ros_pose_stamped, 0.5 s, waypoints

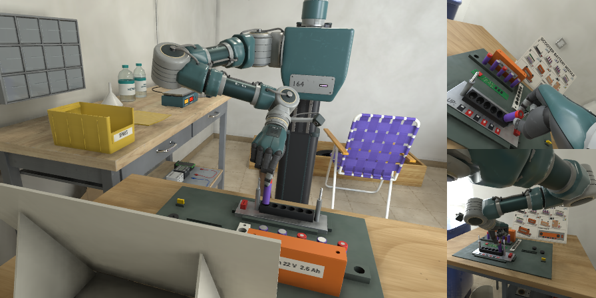R 419 -52 919, 22 -10 -97, 98 0 22, 5, tips 16 33 124, 16 60 125, 7 45 63, -10 43 56, -22 42 51. Base. Camera 1101 28 1250, -90 -26 -35, -29 96 4
pose: {position: {x: 0.4187, y: -0.0518, z: 0.9189}, orientation: {x: 0.705, y: 0.699, z: 0.043, w: 0.112}}
gripper: {position: 0.0047}
thumb: {thumb_x: 0.0155, thumb_y: 0.0327, thumb_z: 0.1239}
index: {index_x: 0.0160, index_y: 0.0600, index_z: 0.1249}
middle: {middle_x: 0.0066, middle_y: 0.0447, middle_z: 0.0632}
ring: {ring_x: -0.0102, ring_y: 0.0434, ring_z: 0.0557}
little: {little_x: -0.0219, little_y: 0.0417, little_z: 0.0509}
base: {forward: 0.0000, left: 0.0000, turn_left: 0.000}

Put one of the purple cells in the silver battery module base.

pose: {position: {x: 0.4272, y: -0.0516, z: 0.9158}, orientation: {x: 0.707, y: 0.706, z: -0.017, w: 0.045}}
gripper: {position: 0.0000}
thumb: {thumb_x: 0.0173, thumb_y: 0.0494, thumb_z: 0.1181}
index: {index_x: 0.0185, index_y: 0.0443, index_z: 0.1189}
ring: {ring_x: -0.0105, ring_y: 0.0428, ring_z: 0.0559}
little: {little_x: -0.0214, little_y: 0.0416, little_z: 0.0509}
base: {forward: 0.0000, left: -0.0002, turn_left: 0.000}
